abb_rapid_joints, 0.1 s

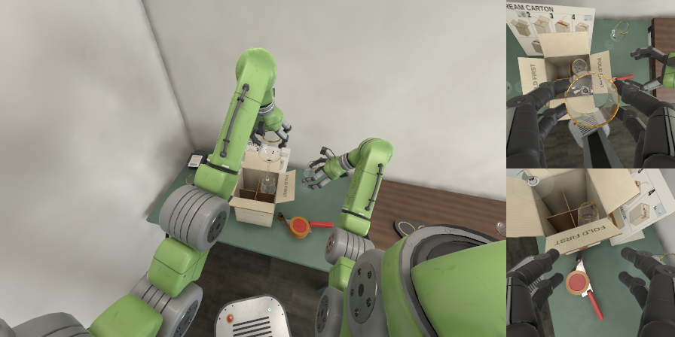R joints 36 -6 66 60 98 -148 82, 523 -340 391, 37 44 -82, 77 -64 1, 78, tips 18 -47 147, 18 47 147, -18 47 147, -18 -47 147. L joints -35 35 81 15 57 -139 153, 547 -151 592, 26 -27 -93, -48 -87 11, 52, tips 19 35 146, 18 -33 146, -18 -36 146, -18 35 146. Torso joints 822. Base. Head -10 48. Camera 112 -14 947, 66 -11 -74, -17 -99 0
T_ROB_R: MoveAbsJ [36.1,-5.6,66.4,60.4,98.3,-147.7,81.6], vmax, fine, tool0;
T_ROB_R: g_MoveTo 78.3;
T_ROB_R: Set_thumb [18.4,-47.4,147.0];
T_ROB_R: Set_index [18.4,46.9,146.7];
T_ROB_R: Set_middle [-18.4,46.9,146.7];
T_ROB_R: Set_ring [-18.4,-46.9,146.7];
T_ROB_L: MoveAbsJ [-35.3,34.6,81.0,14.9,57.4,-139.4,152.9], vmax, fine, tool0;
T_ROB_L: g_MoveTo 52.1;
T_ROB_L: Set_thumb [18.8,34.7,146.2];
T_ROB_L: Set_index [18.4,-33.4,146.1];
T_ROB_L: Set_middle [-18.4,-36.5,146.5];
T_ROB_L: Set_ring [-18.4,35.1,146.3];
Set_torso [822.2];
Set_base [0.0,0.0,0.0];
Set_head [-9.9,47.9];

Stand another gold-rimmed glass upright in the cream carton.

T_ROB_R: MoveAbsJ [36.2,-5.5,66.3,60.3,98.4,-147.7,81.6], vmax, fine, tool0;
T_ROB_R: g_MoveTo 78.2;
T_ROB_R: Set_thumb [18.4,-47.2,147.0];
T_ROB_R: Set_index [18.4,47.2,147.0];
T_ROB_R: Set_middle [-18.4,47.3,147.0];
T_ROB_R: Set_ring [-18.4,-47.2,147.0];
T_ROB_L: MoveAbsJ [-35.5,34.0,81.0,15.3,57.1,-139.0,152.7], vmax, fine, tool0;
T_ROB_L: g_MoveTo 37.2;
T_ROB_L: Set_thumb [18.6,24.6,144.4];
T_ROB_L: Set_index [19.4,-21.2,144.0];
T_ROB_L: Set_middle [-18.4,-19.9,143.1];
T_ROB_L: Set_ring [-17.4,20.2,143.3];
